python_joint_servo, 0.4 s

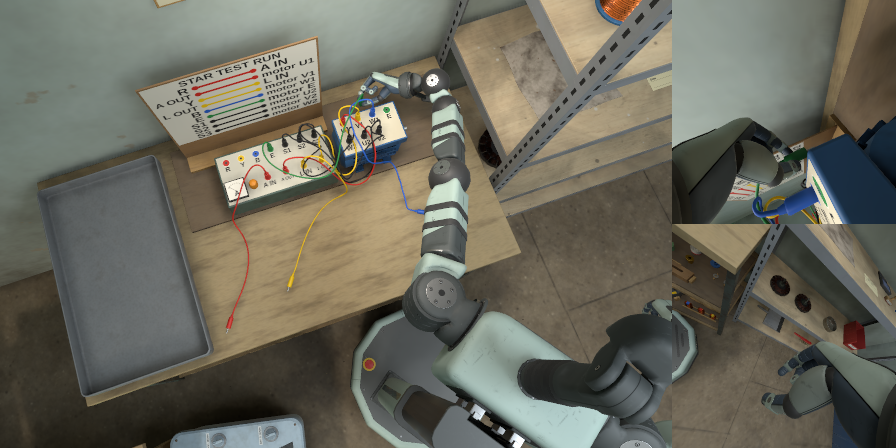R joints 118 65 54 127 58 5 -62, 383 -257 971, -28 -17 -94, 81 49 -33, 17, tips 13 18 104, 13 60 105, 5 36 63, -8 34 56. L joints 76 18 -48 22 37 -67 7, 454 635 982, -78 31 -55, -32 -94 -8, 0, tips 13 -30 104, 13 -50 105, 6 -37 54, -9 -35 48. Torso joints 812. Base. Camera -114 304 2268, 19 14 -97, 59 -81 0
right.servo_j([2.057, 1.129, 0.937, 2.223, 1.020, 0.096, -1.089])
right.gripper.move(0.017)
right.move_thumb(0.013, 0.018, 0.104)
right.move_index(0.013, 0.060, 0.105)
right.move_middle(0.005, 0.036, 0.063)
right.move_ring(-0.008, 0.034, 0.056)
left.servo_j([1.324, 0.317, -0.830, 0.376, 0.641, -1.173, 0.128])
left.gripper.move(0.000)
left.move_thumb(0.013, -0.030, 0.104)
left.move_index(0.013, -0.050, 0.105)
left.move_middle(0.006, -0.037, 0.054)
left.move_ring(-0.009, -0.035, 0.048)
torso.move(0.812)
base.move(0.000, 0.000, 0.000)

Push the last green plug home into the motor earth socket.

right.move_index(0.012, 0.060, 0.105)
right.move_middle(0.006, 0.036, 0.063)
right.move_ring(-0.008, 0.033, 0.056)
left.servo_j([1.511, 0.243, -0.680, 0.598, 0.814, -0.961, -0.089])
left.move_thumb(0.015, -0.047, 0.097)
left.move_index(0.016, -0.034, 0.098)
left.move_middle(0.006, -0.038, 0.053)
left.move_ring(-0.009, -0.036, 0.047)
